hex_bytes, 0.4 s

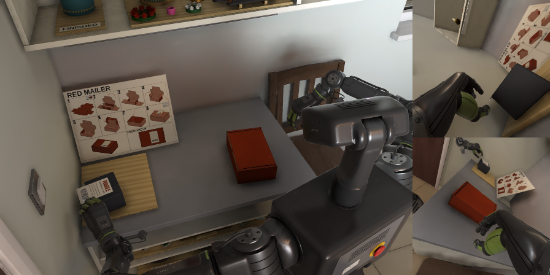R 340 872 1042, -3 100 0, -99 -3 -11, 15, tips 15 32 125, 24 62 125, 6 62 125, -10 40 66, -21 39 59. L -424 918 694, -70 40 59, 9 87 -49, 17, tips 15 -24 124, 15 -69 125, 6 -44 75, -10 -40 66, -21 -39 60. Base. Camera 1794, -2 66 75, 100 3 0

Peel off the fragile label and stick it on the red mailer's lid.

800800800800800800D6B80080080080080080080080080080080080080080080081E7B79AD81E7EF80FD2F800800800800800800800800800800800800800800800800800800
